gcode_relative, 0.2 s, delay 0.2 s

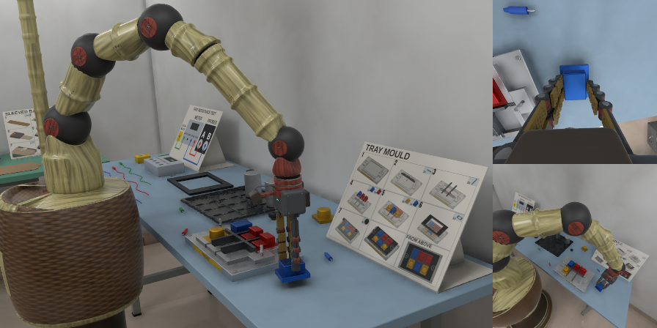R 472 -492 864, 0 0 -100, -12 -99 0, 41. Base. Camera -35 -1548 1376, 35 91 -23, 92 -37 -7

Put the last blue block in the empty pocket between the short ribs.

G91 G1 X-9.5 Y30.1 Z33.1 A0.1 B0.2 C2.0 S29.4
